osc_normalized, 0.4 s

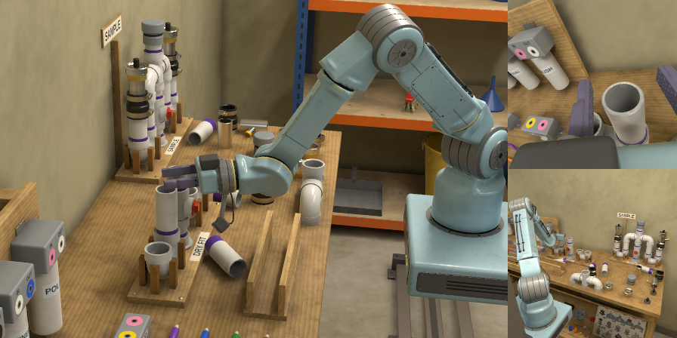R 647 303 209, 95 29 -9, 29 -95 -10, 58. Base. Camera 320 1687 903, 11 -90 -42, -99 -14 3

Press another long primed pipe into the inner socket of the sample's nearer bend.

[-0.074, -0.044, 0.135, 0.200, 0.407, 0.107, -0.61, 0.000, 0.000, 0.000]
